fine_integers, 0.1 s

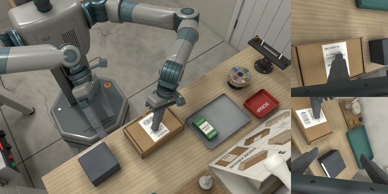R 648 -15 222, 63 4 -78, 70 -47 54, 128. L 696 150 80, 19 -39 -90, 7 -91 41, 0. Base. Camera 1053 -74 983, -47 25 -85, 52 85 -4
64787,-1513,22224,23057,14036,8414,12790,69584,15031,7992,27129,1542,2444,0,0,0,0

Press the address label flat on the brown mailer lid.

64975,-2012,22477,23311,13820,8296,12790,69521,14965,8378,27138,1540,2369,0,-6,-2,0
